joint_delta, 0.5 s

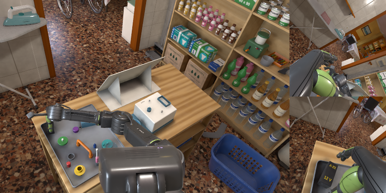R joints 69 15 -70 59 31 -72 79, 688 -122 85, 10 13 -99, 86 -50 2, 94, tips 15 -8 124, 24 102 126, 6 101 126, -10 40 66, -22 39 60. L joints 43 58 -15 118 93 -47 92, 483 163 433, 7 -100 0, -97 -7 25, 96, tips 15 12 123, 21 -106 124, 4 -106 125, -13 -107 122, -28 -104 102. Torso joints 473. Base. Camera -40 173 1060, 38 -60 -71, -75 -65 15

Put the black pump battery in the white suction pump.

R481462498404485568485501t500500500i500500500m500500500r500500500l500500500 B500500500
